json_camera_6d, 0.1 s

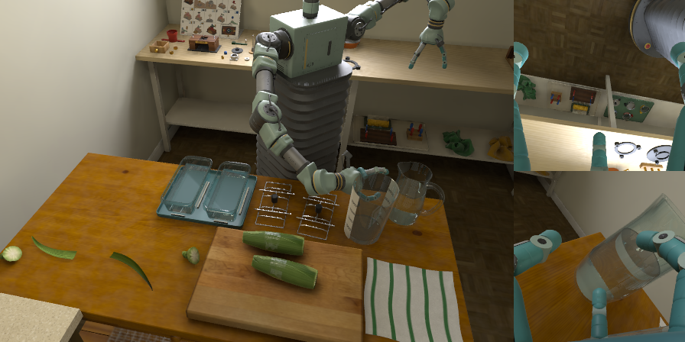R 411 30 1346, 91 -3 40, 37 48 -80, 84, tips 0 -51 147, 43 25 146, -44 25 146. L 723 -473 1683, 0 76 65, -85 34 -40, 142, tips 0 82 147, 71 -41 147, -71 -41 147. Base. Camera 1031, 0 -76 -65
{"right": {"position": [0.411, 0.030, 1.346], "rotation": [0.166, -0.878, -0.448, 0.368, 0.477, -0.798], "gripper": 0.084, "thumb": [0.000, -0.051, 0.147], "index": [0.043, 0.025, 0.146], "middle": [-0.044, 0.025, 0.146]}, "left": {"position": [0.723, -0.473, 1.683], "rotation": [0.520, 0.554, -0.650, -0.854, 0.337, -0.397], "gripper": 0.142, "thumb": [0.000, 0.082, 0.147], "index": [0.071, -0.041, 0.147], "middle": [-0.071, -0.041, 0.147]}, "base": [0.000, 0.000, 0.000]}

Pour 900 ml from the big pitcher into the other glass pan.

{"right": {"position": [0.411, 0.043, 1.356], "rotation": [0.174, -0.885, -0.432, 0.369, 0.466, -0.804], "gripper": 0.084, "thumb": [0.000, -0.050, 0.147], "index": [0.044, 0.025, 0.146], "middle": [-0.044, 0.025, 0.146]}, "left": {"position": [0.723, -0.473, 1.683], "rotation": [0.520, 0.553, -0.650, -0.854, 0.338, -0.396], "gripper": 0.142, "thumb": [0.000, 0.082, 0.147], "index": [0.071, -0.041, 0.147], "middle": [-0.071, -0.041, 0.147]}, "base": [0.000, 0.000, 0.000]}
